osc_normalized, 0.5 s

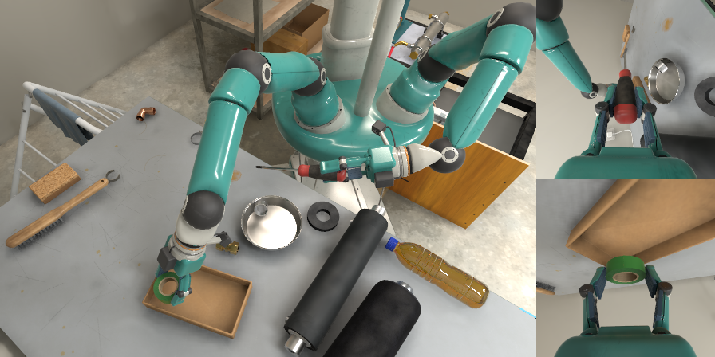R 569 -600 72, 22 -44 -87, 89 45 0, 61. L 423 -235 198, -17 -95 -26, -4 27 -96, 29. Camera 846 -436 814, -57 9 -82, 16 99 0

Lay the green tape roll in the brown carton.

[0.003, 0.006, -0.257, 0.019, -0.013, -0.001, -0.07, 0.000, 0.000, 0.000, 0.000, 0.000, 0.000, 0.99]
